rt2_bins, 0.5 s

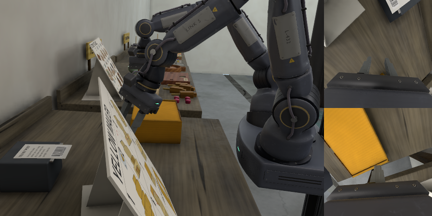R 546 -92 127, -5 3 -100, 98 -18 -5, 0. L 511 263 99, 39 5 -92, 83 -44 33, 39. Base. Camera 284 1014 394, 16 -94 -29, -98 -18 5

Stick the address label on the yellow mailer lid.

0 135 109 128 133 129 199 255 156 175 123 125 108 197 164 128 128 128
